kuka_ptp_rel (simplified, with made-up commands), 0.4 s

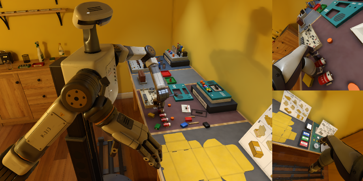R joints -50 70 95 119 93 -98 10, 326 -502 491, 0 0 -100, 100 0 0, 96, tips 15 -12 123, 21 106 124, 4 106 125, -13 107 122, -28 104 102. L joints 65 57 -115 107 -128 89 -7, 356 390 29, 0 0 -100, 29 -96 0, 34, tips 15 -22 125, 24 -71 125, 6 -71 125, -10 -40 66, -21 -39 60. Torso joints 820. Base. Camera 408 -871 891, -16 86 -48, 99 16 -5

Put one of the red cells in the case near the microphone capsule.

L: PTP_REL {A1 -0.53, A2 -0.49, A3 -0.05, A4 -0.79, A5 -0.19, A6 -0.50, A7 0.11}
L: GRIP(24.1)
L: SET_thumb({thumb_x -0.3, thumb_y -6.0, thumb_z 0.6})
L: SET_index({index_x 0.0, index_y 4.2, index_z 1.0})
L: SET_middle({middle_x 0.0, middle_y 4.2, middle_z 0.9})
